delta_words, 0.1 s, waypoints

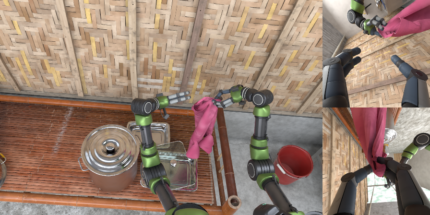R 356 1114 886, -82 57 1, -1 0 -100, 0, tips 0 -5 142, 12 8 145, -12 6 144. L 192 1067 868, 95 -5 32, -13 84 53, 70, tips 0 44 146, 12 -43 147, -12 -43 147. Camera 1783, 6 80 60, 100 -7 0

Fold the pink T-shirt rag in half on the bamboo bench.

R right 1 cw 1t500519488i500481491m500485492 L right 12 down 8 away 16 tipaway 40 cw 24 tipleft 33i500500500m500500500
